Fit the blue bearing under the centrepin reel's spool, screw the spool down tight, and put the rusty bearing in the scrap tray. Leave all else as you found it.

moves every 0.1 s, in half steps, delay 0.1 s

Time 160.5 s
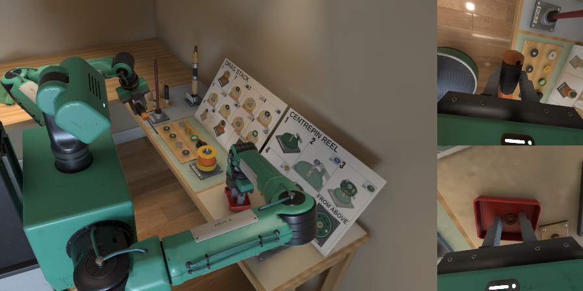C539 R531736469500600500542500409032e550651383 L437700550517597517584477550034e337667533

R499464498
R499448496
R500426492
R500406485
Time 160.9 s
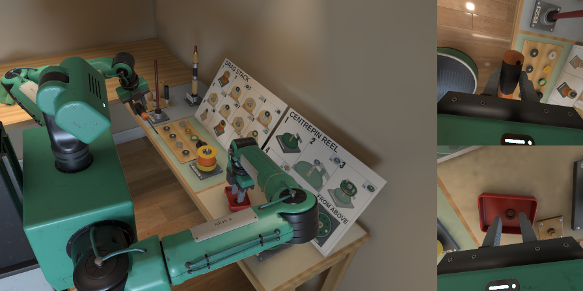C539 R531730468500600500542500409032e550648381 L437700550517597517584477550034e337667533

R502404467e500444465
R504410447e502442444
R508426427
R508438413
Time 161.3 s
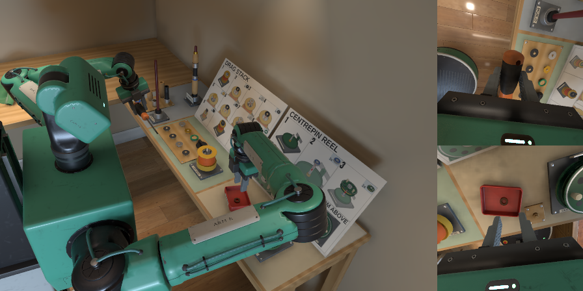C539 R532709461500600501542500409032e551634369 L437700550517597517584477550034e337667533

R508450404
R509456402
R509460409
R509462417e494480419
